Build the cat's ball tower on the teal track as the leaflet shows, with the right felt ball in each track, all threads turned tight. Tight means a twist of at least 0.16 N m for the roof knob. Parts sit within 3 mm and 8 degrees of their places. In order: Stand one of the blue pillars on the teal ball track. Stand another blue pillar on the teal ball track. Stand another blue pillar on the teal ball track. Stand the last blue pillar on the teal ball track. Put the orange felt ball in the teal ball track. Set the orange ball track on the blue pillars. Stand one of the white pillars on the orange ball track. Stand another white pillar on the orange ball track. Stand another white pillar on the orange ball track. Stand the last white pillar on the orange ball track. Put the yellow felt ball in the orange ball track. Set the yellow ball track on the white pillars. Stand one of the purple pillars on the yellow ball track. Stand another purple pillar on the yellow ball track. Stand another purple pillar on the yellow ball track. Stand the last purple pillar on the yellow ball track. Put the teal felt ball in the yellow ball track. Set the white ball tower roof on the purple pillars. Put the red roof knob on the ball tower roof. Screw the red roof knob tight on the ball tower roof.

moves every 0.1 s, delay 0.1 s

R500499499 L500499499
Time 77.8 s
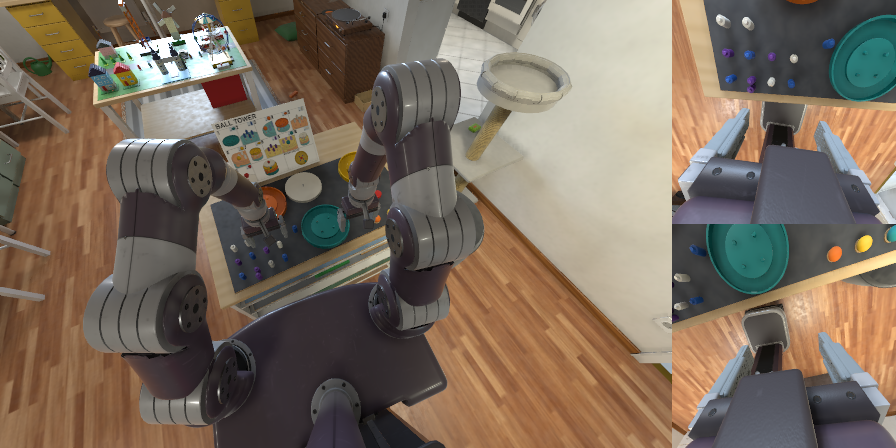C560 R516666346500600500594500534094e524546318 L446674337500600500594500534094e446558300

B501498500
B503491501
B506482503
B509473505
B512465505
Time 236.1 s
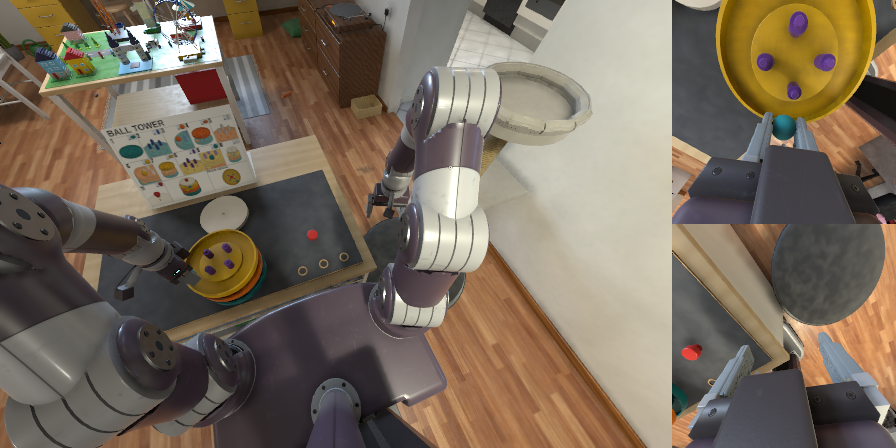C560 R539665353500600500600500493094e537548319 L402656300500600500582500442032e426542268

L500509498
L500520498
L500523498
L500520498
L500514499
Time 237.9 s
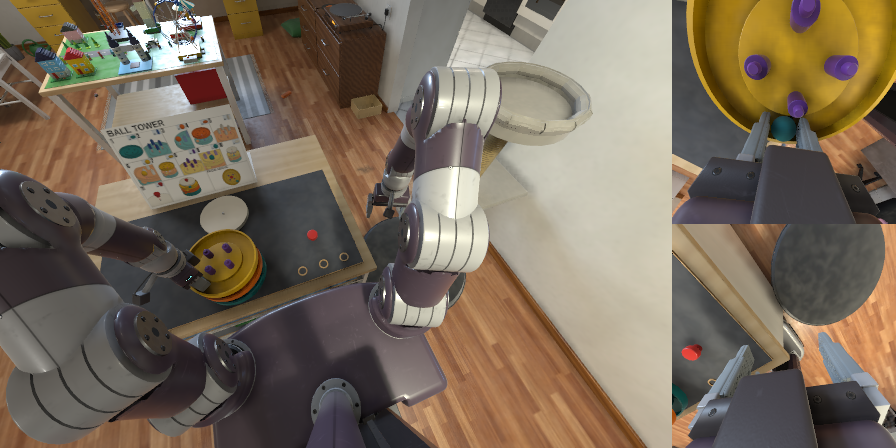C560 R539665353500600500600500493094e537548319 L403668300500600500582500442039e421549276

hold
L500485499
L500469500
L500457503501498500500
L499455509501495500496
L496466524501491501500
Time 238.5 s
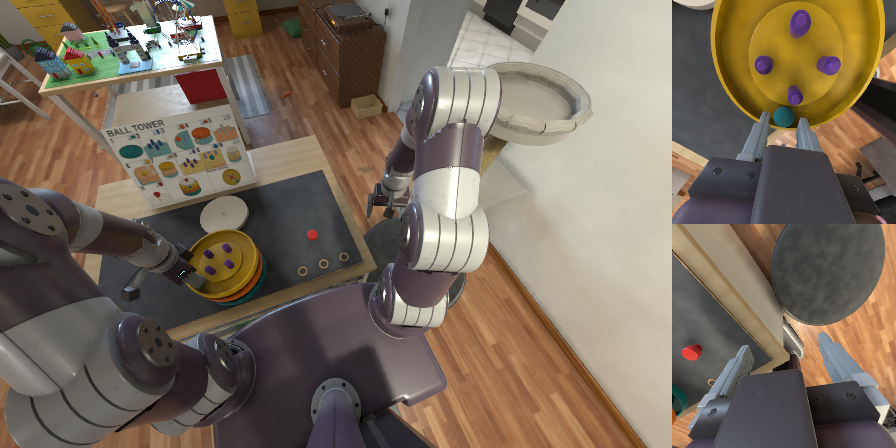C560 R539665353500600500600500493094e537548319 L403660300500600500582500442039e426543269

L494482539501487501495
L493501547501485500500
L492514549502484500497
L492520549503483500500
L493520548504482501497
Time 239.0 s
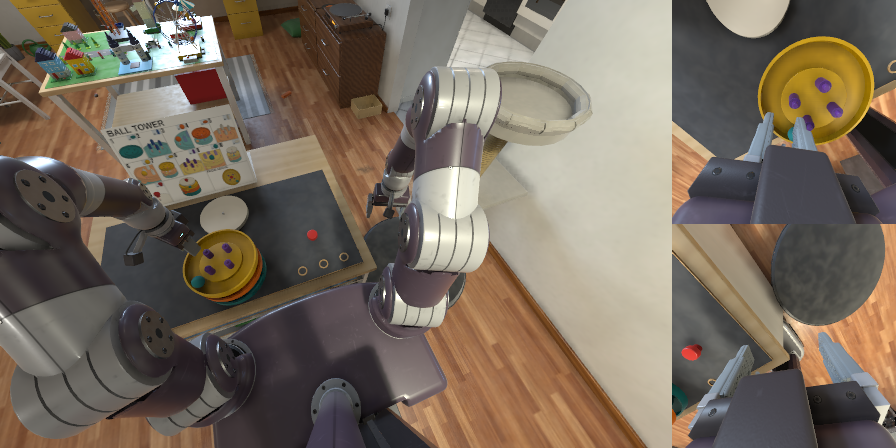C560 R539665353500600500600500493094e537548319 L400651320498600502593502464030e426545277

L494520548504482501500
L494520548504482500497
L493521549504481500500
L493522549504480500500
L493521548504480500500
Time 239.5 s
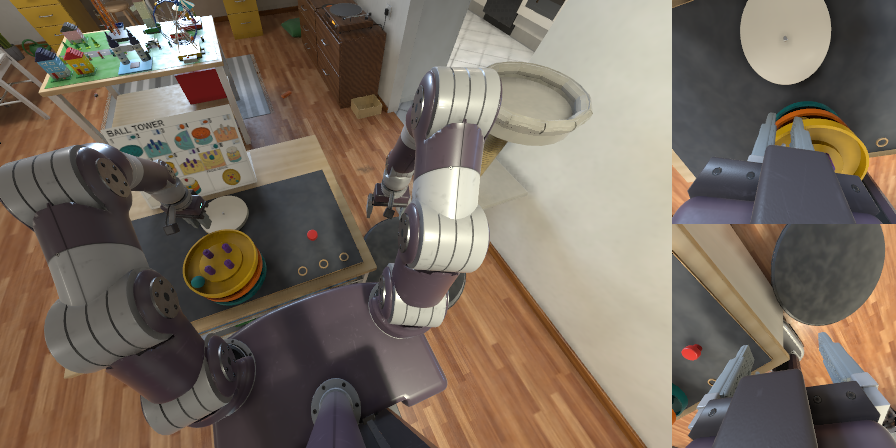C560 R539665353500600500600500493094e537548319 L396662346497600506600503497024e420559295

L493521547504480499500
L494521544504481499500
L495522539504483499500
L496521526504486500500
L498519512503489500500
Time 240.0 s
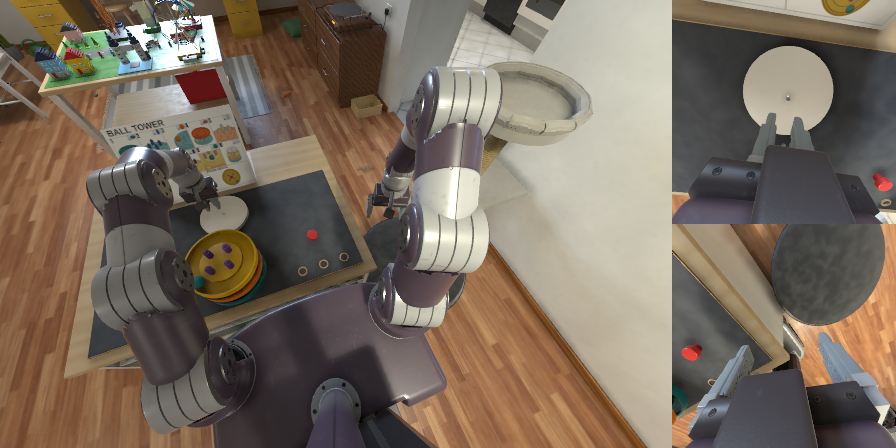C560 R539665353500600500600500493094e537548318 L393672367496600508596502528024e418580310

L500511504
hold
L500500499
L500499499501500500500
hold
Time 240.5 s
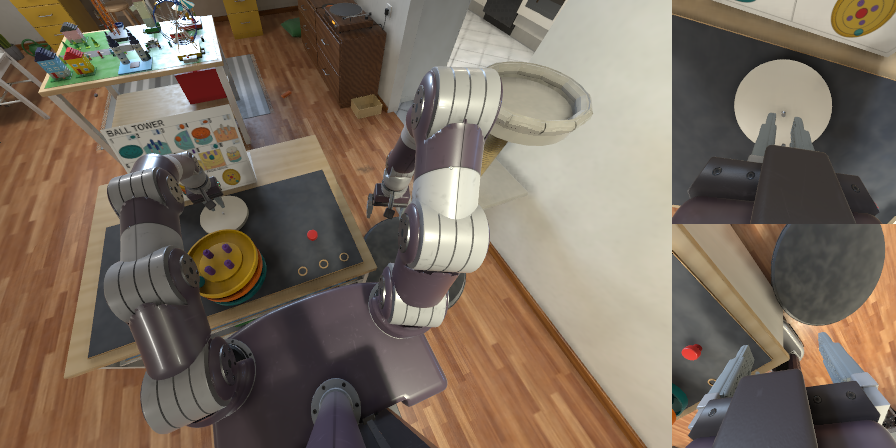C560 R539665353500600500600500493094e537548319 L392679373495599511592500540024e417586312

L500499499
hold
hold
L500510499
L500520499
L500522499
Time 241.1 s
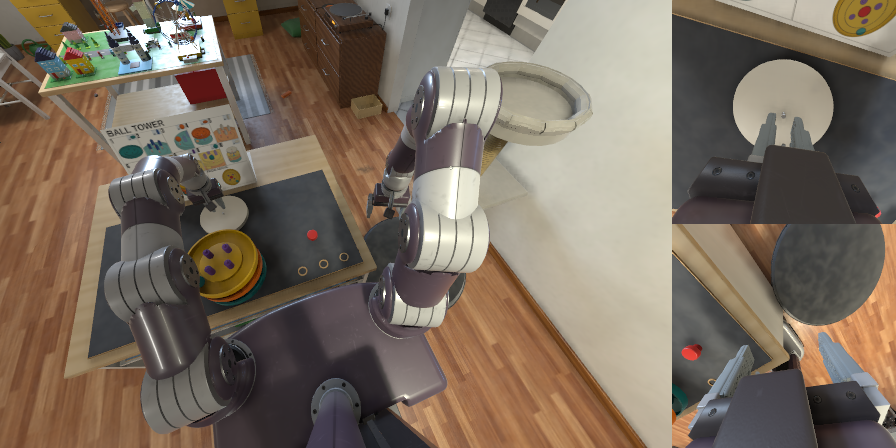C560 R539665353500600500600500493094e537548319 L392682373495599511592500540024e417587312

L500517499
L501512499
L501508499
L500504499
L500502499
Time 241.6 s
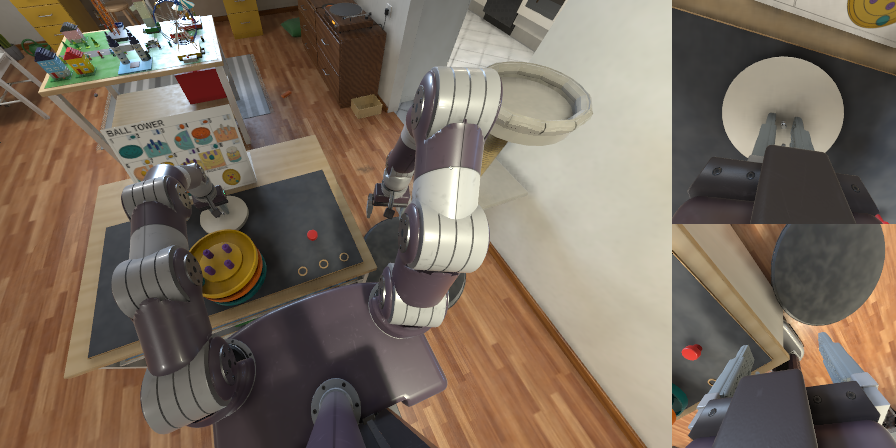C560 R539665353500600500600500493094e537548319 L392690373495599511592500540024e417593314

hold
hold
L500499499500499500476
hold
hold
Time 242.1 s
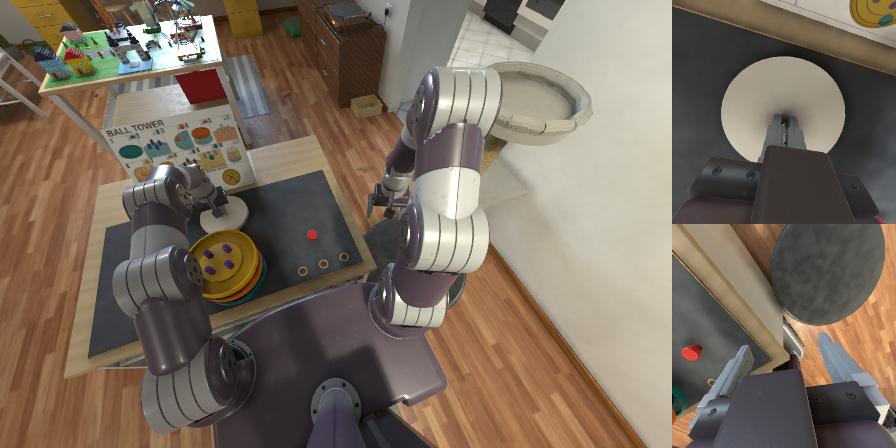C560 R539665353500600500600500493094e537548319 L392690373495599511591500541009e417594314

hold
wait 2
L500484499
L500468499
L500454499
L502447497
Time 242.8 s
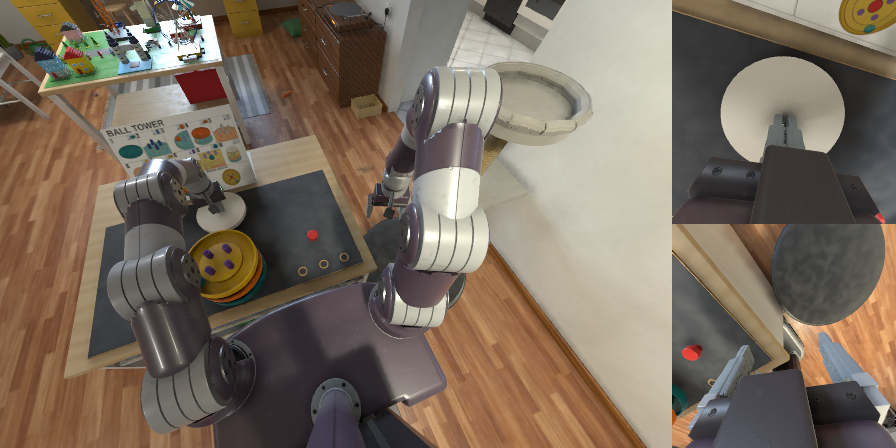C560 R539665353500600500600500493094e537548318 L392682373495599511591500541007e417589312

L505445492
L510448485500499500500
L516455474
L522464465
L526473459
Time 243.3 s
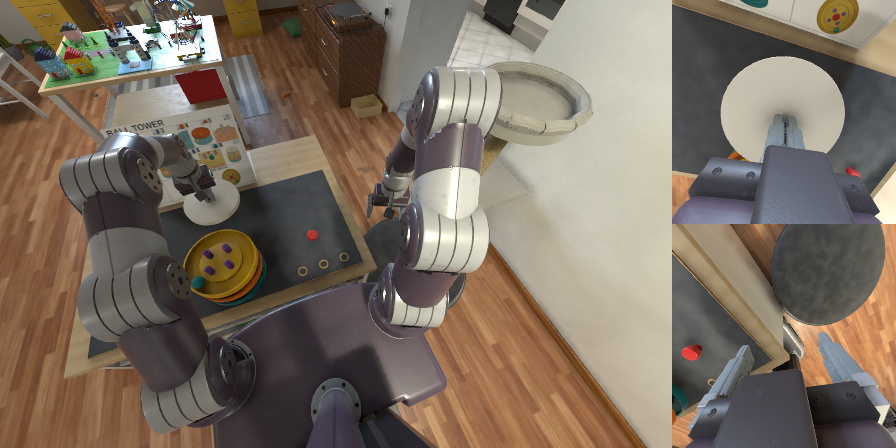C560 R539665353500600500600500493094e537548318 L398657365494599512591500542007e422567304

L528479457
L529482455
L528483455
L527485457
L525490461498501499500
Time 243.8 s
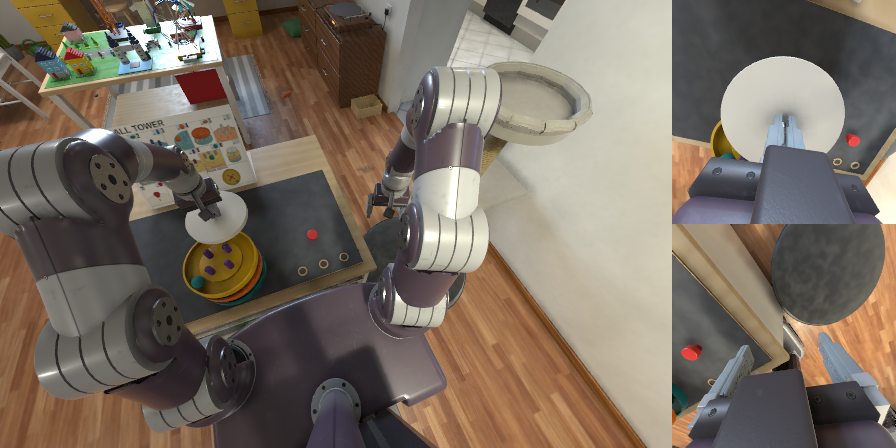C560 R539665353500600500600500493094e537548319 L412647343494599512591500542007e431548286

L517500472
L509509484
L503508493500500500500
hold
hold
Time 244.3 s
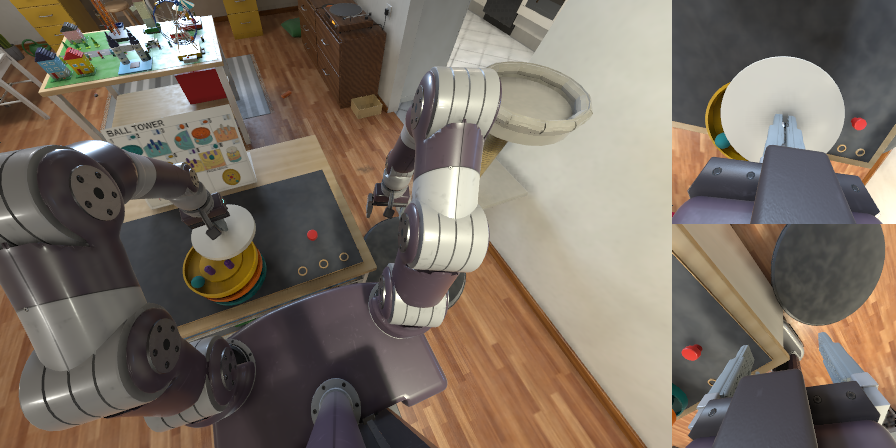C560 R539665353500600500600500493094e537548319 L419649333495599511591500541007e435544279

hold
hold
hold
hold
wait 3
L495501481
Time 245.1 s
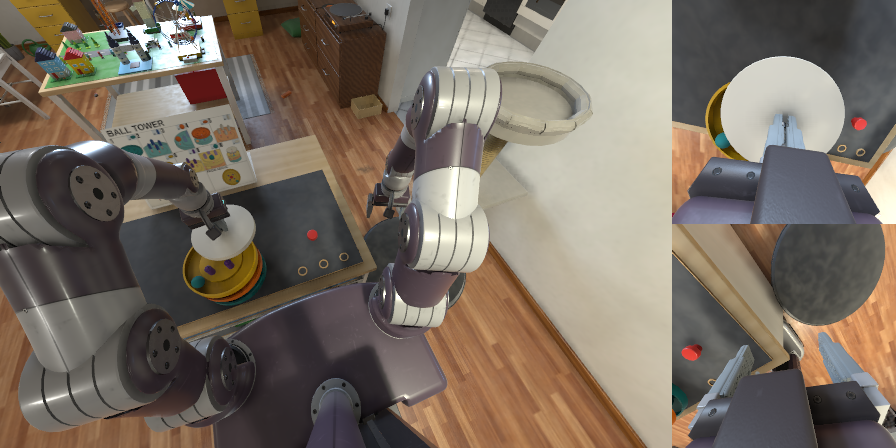C560 R539665353500600500600500493094e537548319 L418649333495599511591500541007e435544278

L490503464
L490503461
L492504467499500500500
L494503479
L497502489
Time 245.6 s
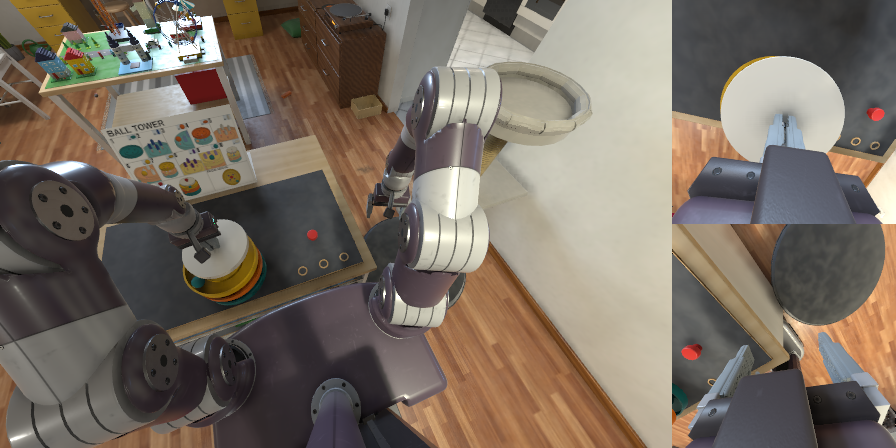C560 R539665353500600500600500493094e537548319 L415650321495599512591500541007e434541271

L499502495499500500500
L500503497
L500504499
L500505499
L500506499
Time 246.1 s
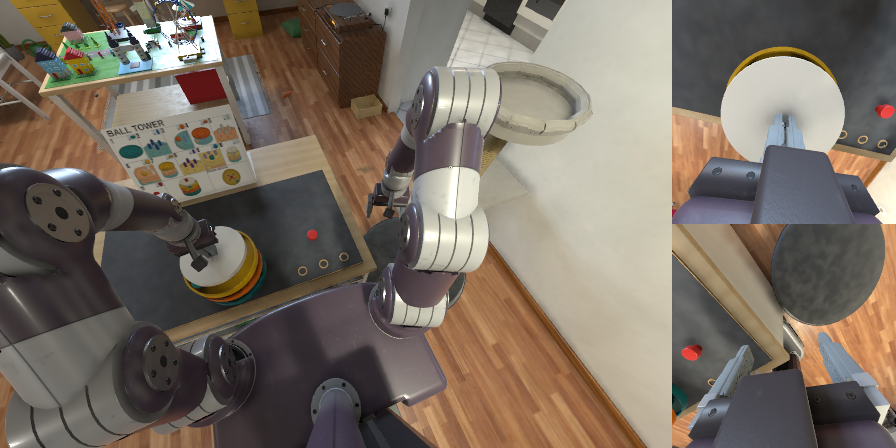C560 R539665353500600500600500493094e537548319 L414653316495599510591500541007e434542271

L500505499
hold
hold
hold
L500499499500500500513
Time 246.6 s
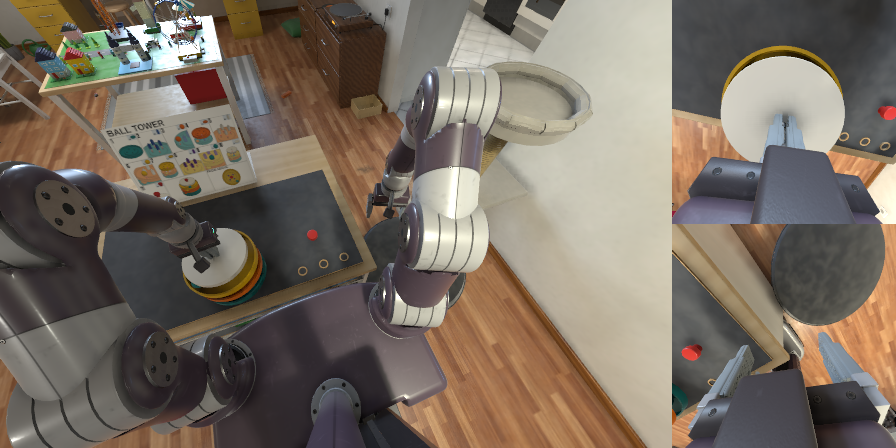C560 R539665353500600500600500493094e537548319 L414655316495599510591500541007e433543272

hold
hold
hold
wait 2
L503485500500501500500
L509472503500503500508
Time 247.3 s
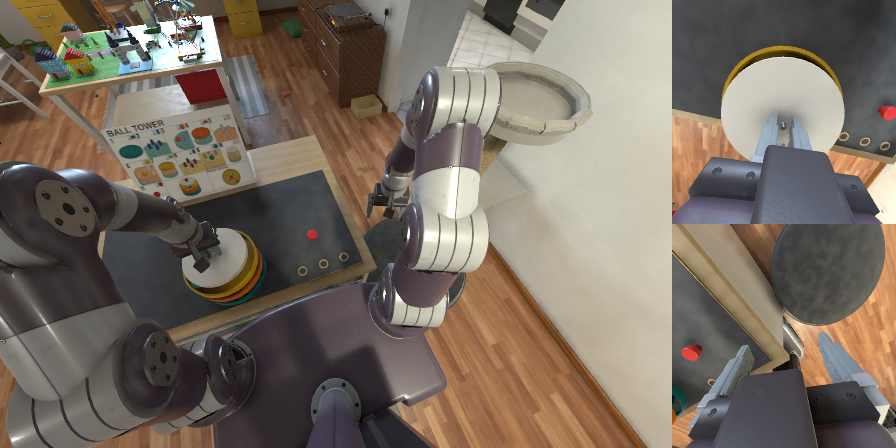C560 R539665353500600500600500493094e537548319 L414655316495599510591500541020e433543272

L525477511499510499500
L541492520498516499513
L548504525498519499500
L550510525498519499507
L550513525498518499500
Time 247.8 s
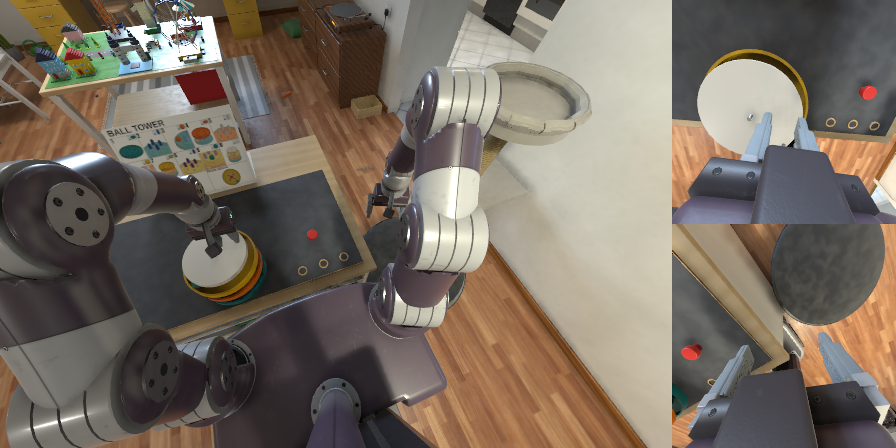C560 R539665353500600500600500493094e537548319 L426647323497600509597501525034e439541273

L550513524499517499507
L549513523499516499500
L549513524499515499506
L550514525499514499500
L549515524498513499500
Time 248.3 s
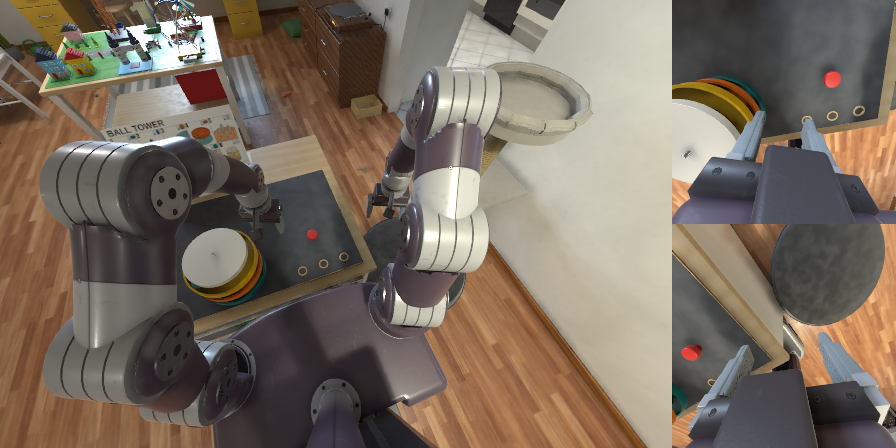C560 R539665353500600500600500493094e537548319 L454655337499600505600501492054e450548287

L546521523498511499500
L541528521499510499500
L530537513499507499500
L518541507500504499500
L507537502500501499500
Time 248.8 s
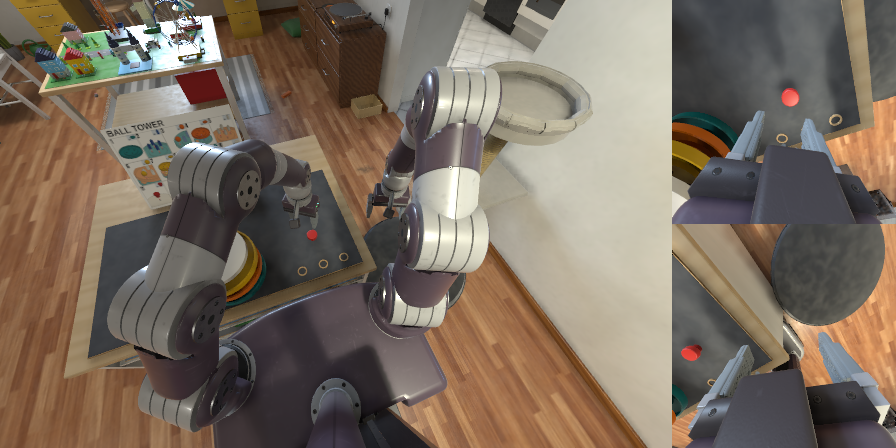C560 R539665353500600500600500493094e537548319 L476668348499600500596501473054e462563301

L502528499
L500515499
hold
hold
hold
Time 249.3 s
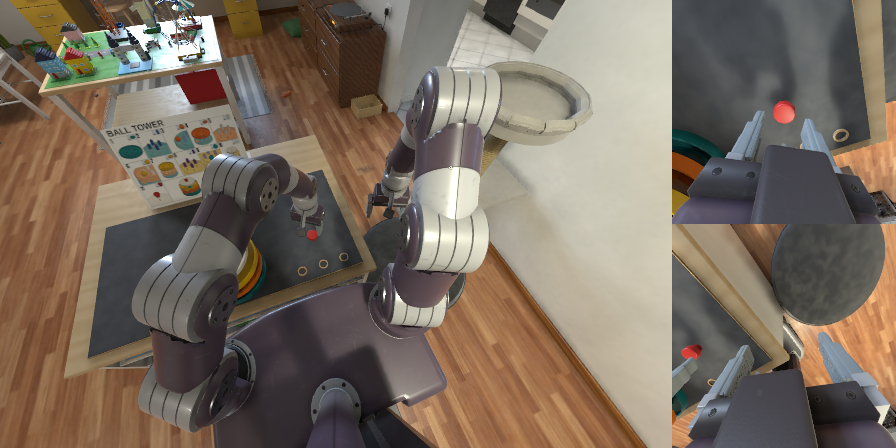C560 R539665353500600500600500493094e537548319 L478681350500600500596500473054e465571306

hold
L500510499500501500500
L500521498
L500523498
L500518499
L500512499
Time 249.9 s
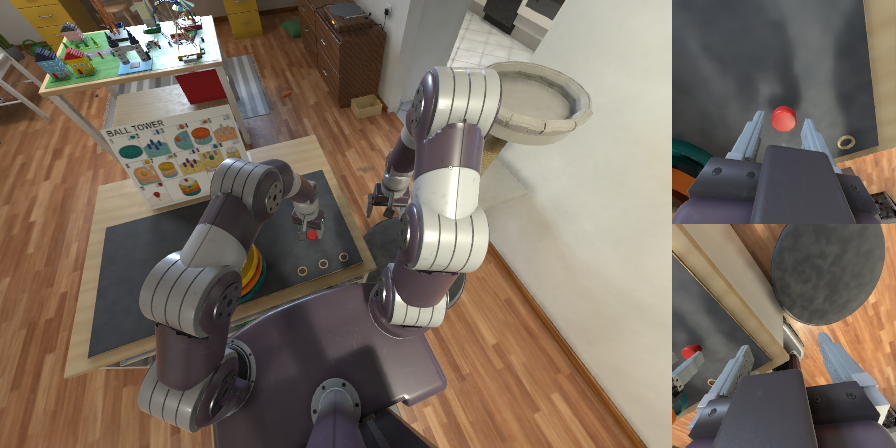C560 R539665353500600500600500493094e537548319 L479687349500600500596500472054e465576308

L499508499
L499504499
L499502498
L500501499500500501500
L500500499
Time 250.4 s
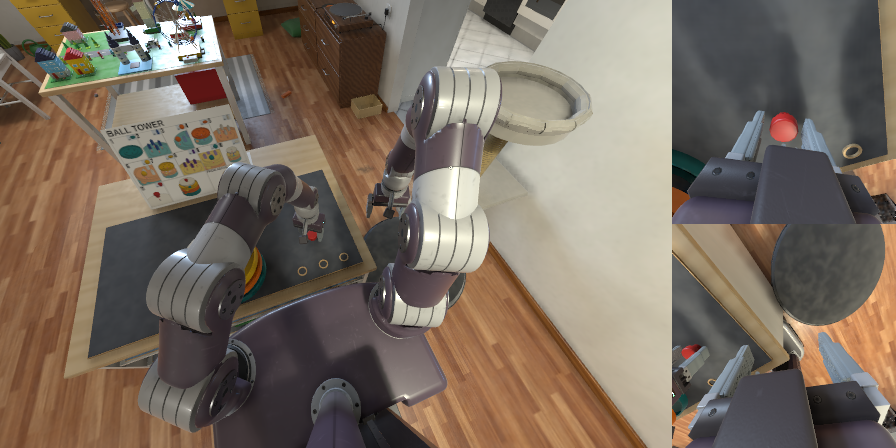C560 R539665353500600500600500493094e537548319 L479692349500600500596500472054e466580309

L500499499500500500500
L499499499500500499460
L499499499500500500460
L499499499500500500460
L500499499500500500490
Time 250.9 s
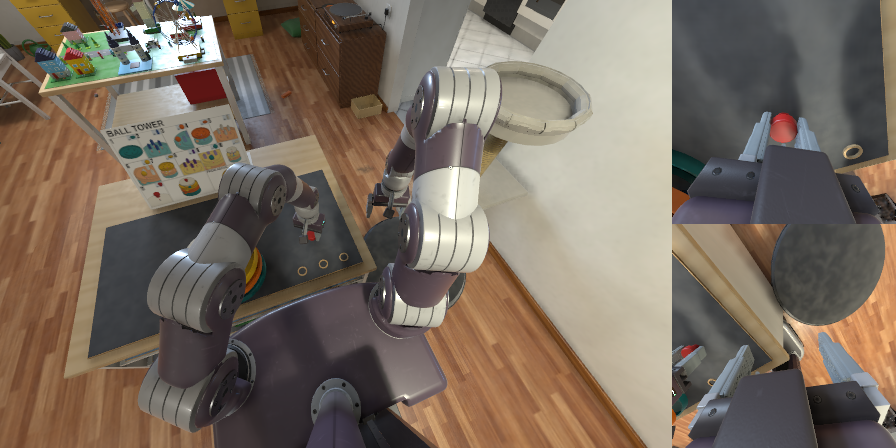C560 R539665353500600500600500493094e537548319 L479692350500600500596500472036e466580309

L500499499500500500490
L500499499500500500490
hold
hold
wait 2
L499484499
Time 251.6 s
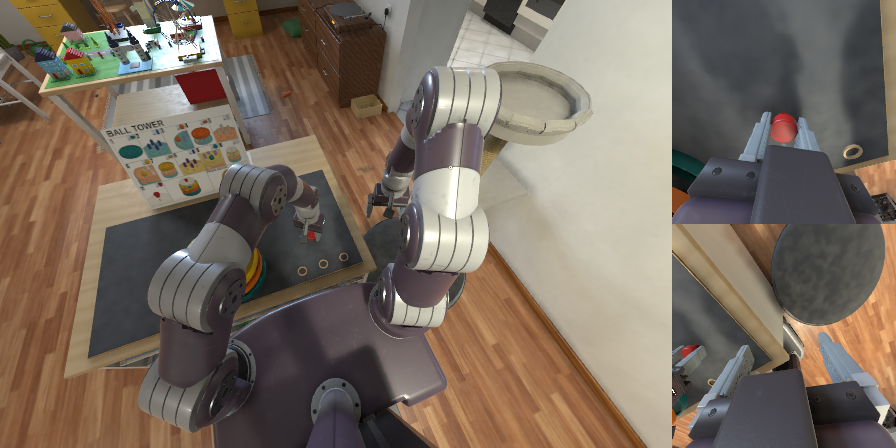C560 R539665353500600500600500493094e537548319 L479692350500600499596500472036e466580309

L499467499
L499453498
L498447497500497500500
L492447495500486500500
L484452491499475500500
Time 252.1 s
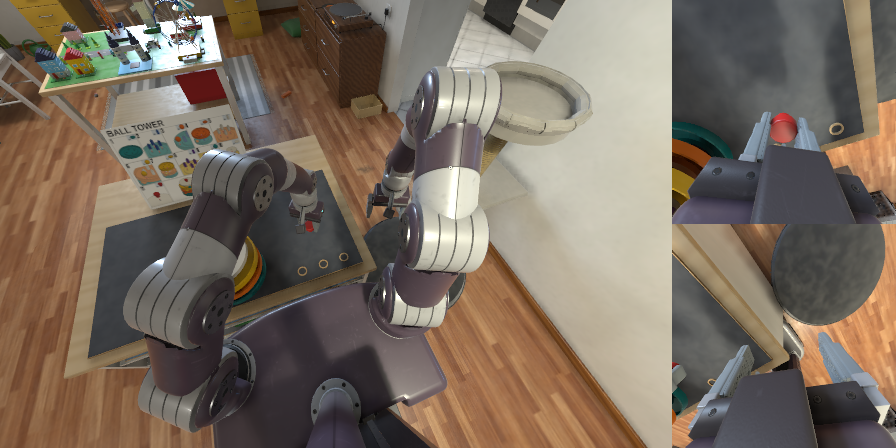C560 R539665353500600500600500493094e537548319 L478675349500600500596500473036e464567303

L475462487499469500500
L468471484499468500500
L464480481499467500500
L463486480499467501500
L463489480499468501500
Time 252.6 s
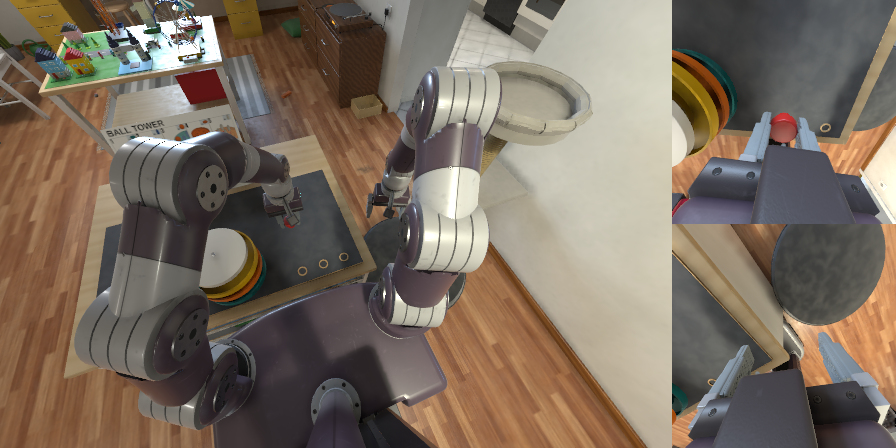C560 R539665353500600500600500493094e537548319 L463656342501600500595499531036e455553292

L464490480499468501500
L464491480500468501500
L465491480500468501500
L465491481499467500500
L465491481499467500500
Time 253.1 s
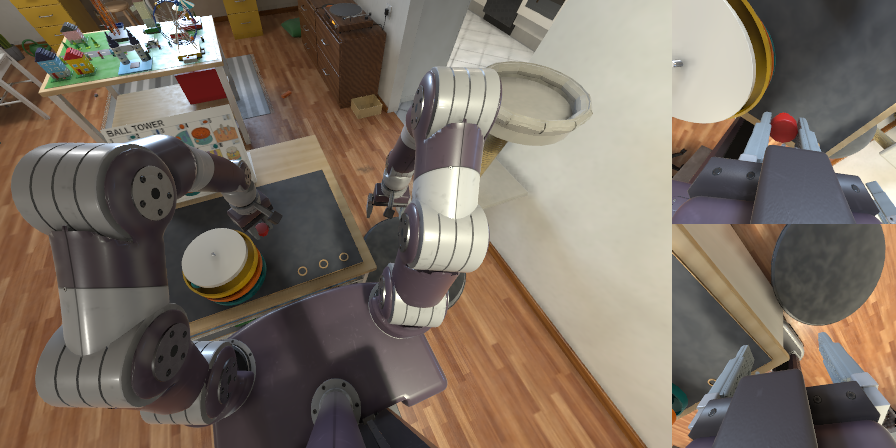C560 R539665353500600500600500493094e537548319 L445652332501600500562499579036e446546284

L466492481499467501500
L467492482499468501500
L467492482499468501500
L467492482500468501500
L468492483500468501500
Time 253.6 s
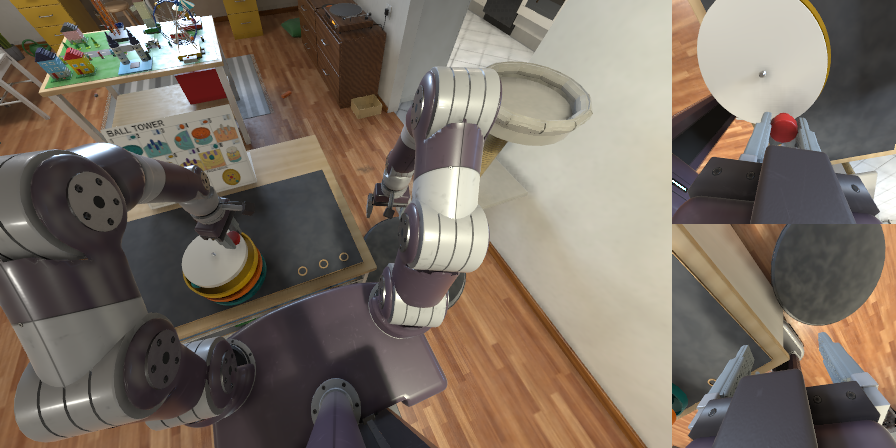C560 R539665353500600500600500493094e537548319 L429648324501600500513500599036e438542276

L469492483499469501500
L474493486499473501500
L480495489499480501500
L489497493500489501500
L496498497500496500500
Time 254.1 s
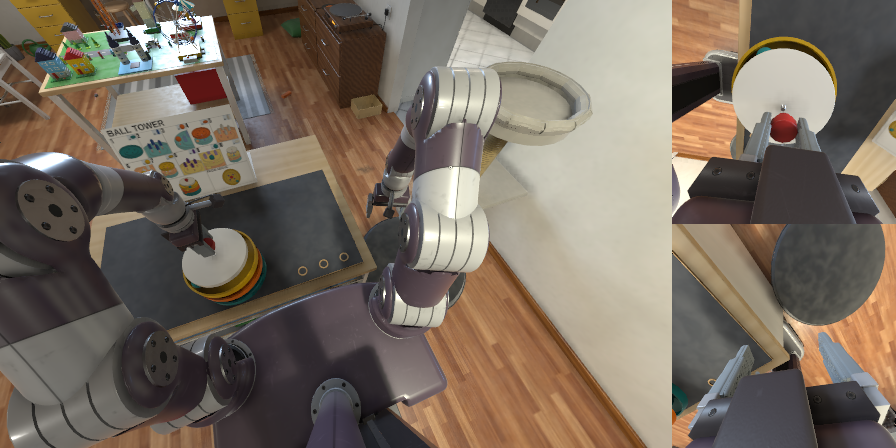C560 R539665353500600500600500493094e537548319 L414645316501600500462500593036e434540270

L500499498
hold
hold
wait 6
L500505499
L500510498
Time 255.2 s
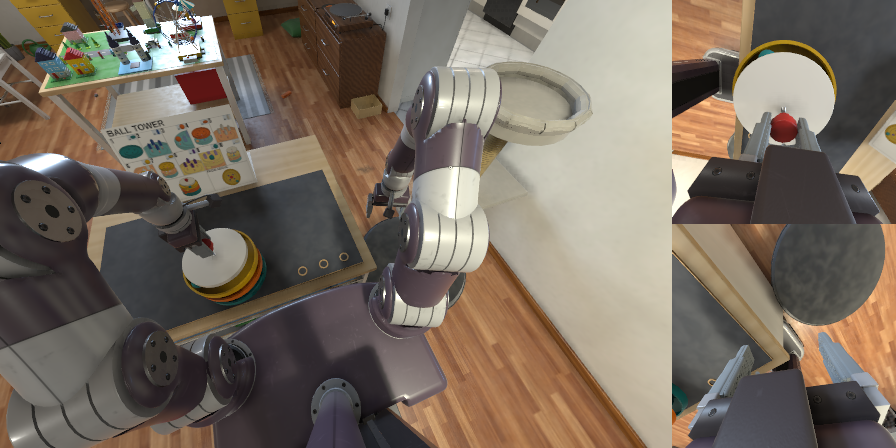C560 R539665353500600500600500493094e537548319 L414644316501600500461500592036e434540270

L500511498
L500509498
L500506499
L500505499
L500504499
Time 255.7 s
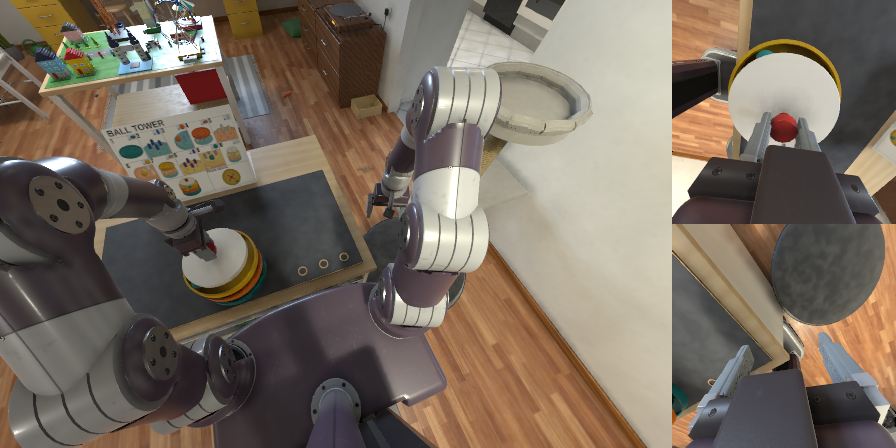C560 R539665353500600500600500493094e537548319 L414650316501600500461501592036e432542273

L500504499
L500504499
L500503499
hold
L500501498500500500500
